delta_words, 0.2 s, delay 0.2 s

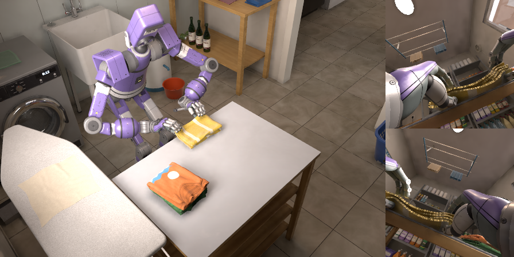R -119 1248 1372, 85 25 -46, 18 -96 -19, 29, tips 15 24 124, 21 68 125, 4 68 125, -12 69 122. L -9 1248 1478, 40 25 -88, -18 96 19, 30, tips 15 -24 124, 21 -69 125, 4 -68 125, -12 -68 122. Base. Camera 2102, -2 67 74, 100 3 0

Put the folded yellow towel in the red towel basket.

R right 2 down 4 near 2 close 13t499506500i500492500m500492500r500492500 L right 2 down 4 near 2 close 13t500494500i500506500m500508500r500508500 B500500500
